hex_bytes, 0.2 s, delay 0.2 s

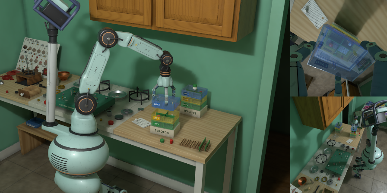R 116 899 1984, 0 100 0, 91 0 -41, 116, tips 0 -67 148, 58 32 147, -57 32 147. Base. Camera 1116, 0 41 91, 100 0 0

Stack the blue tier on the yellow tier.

7FF7F98EB80080080049B800800800800800800800800800800800800
